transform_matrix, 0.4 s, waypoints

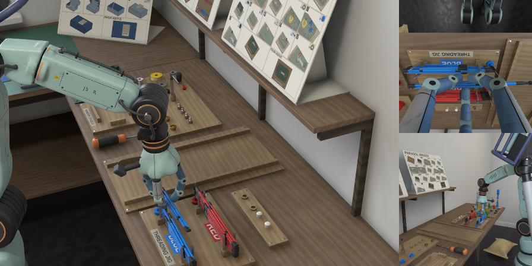R 357 -110 104, 5 0 -100, 49 87 3, 17, tips 0 -15 146, 13 5 145, -18 11 147. Base. Camera 73 -1149 952, 29 80 -53, 93 -36 -4
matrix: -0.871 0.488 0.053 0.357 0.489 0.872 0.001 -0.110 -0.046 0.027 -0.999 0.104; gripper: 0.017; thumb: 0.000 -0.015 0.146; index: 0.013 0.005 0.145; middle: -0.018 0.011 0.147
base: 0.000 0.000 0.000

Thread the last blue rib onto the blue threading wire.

matrix: -0.870 0.489 0.061 0.357 0.489 0.872 -0.012 -0.151 -0.059 0.020 -0.998 0.092; gripper: 0.002; thumb: 0.000 -0.012 0.145; index: 0.009 0.006 0.144; middle: -0.009 0.005 0.143
